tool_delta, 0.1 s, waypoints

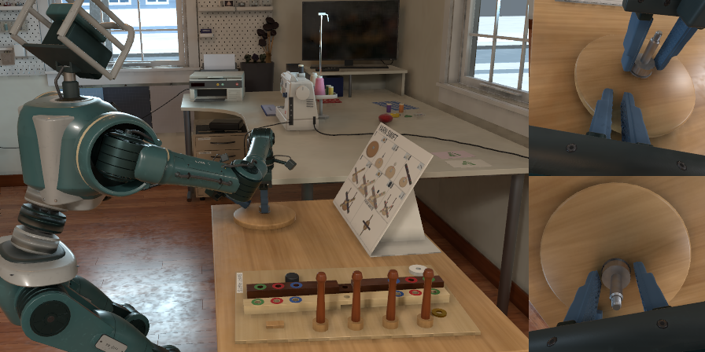R -8 582 1625, 2 100 -1, 2 -1 -100, 41. L -67 589 1675, 82 51 -27, -30 -1 -95, 12. Base. Camera 625, 0 29 96, 100 1 0

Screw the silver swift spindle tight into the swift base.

R501500501501500447500 L496500502499498500501 B500500500
